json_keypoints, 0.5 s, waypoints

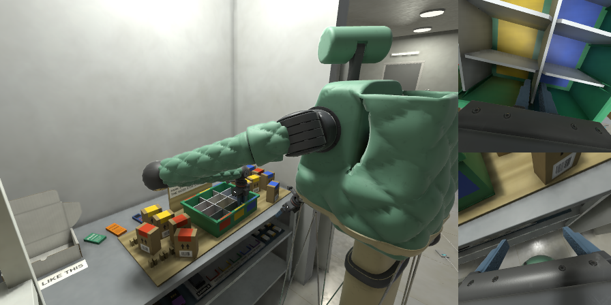R 382 -97 37, 57 0 -82, 0 -100 0, 110. L 535 107 86, 0 0 -100, 21 -98 0, 18. Base. Camera -340 812 769, 78 -55 -31, -58 -81 -1
{"right": {"points": [313.5, -97.2, 135.7, 382.3, -32.4, 37.2, 382.2, -162.4, 37.4]}, "left": {"points": [535.1, 107.2, 206.2, 538.6, 88.4, 86.2, 530.5, 125.5, 86.2]}, "base": [0.0, 0.0, 0.000]}

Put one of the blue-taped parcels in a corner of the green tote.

{"right": {"points": [313.4, -97.3, 135.8, 382.2, -32.4, 37.4, 382.1, -162.4, 37.5]}, "left": {"points": [534.1, 101.0, 263.9, 537.8, 82.3, 143.9, 529.7, 119.4, 143.9]}}
